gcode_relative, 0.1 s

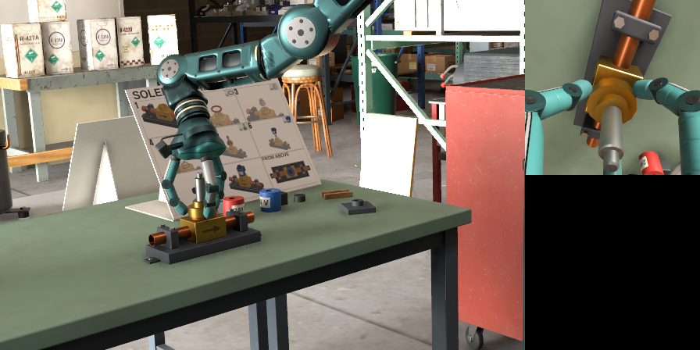R 508 148 79, 0 0 -100, 86 -51 -1, 49, tips 0 -33 153, 28 16 152, -29 17 152. Base. Camera -461 1349 444, 56 -81 -20, -83 -56 -5

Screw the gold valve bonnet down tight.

G91 G1 X-0.4 Y-0.3 Z0.0 A-0.1 B0.3 C-8.0 S34.2
M100 (thumb) 0.0 2.5 0.2
M100 (index) 1.2 1.0 0.1
M100 (middle) -2.5 1.7 0.1
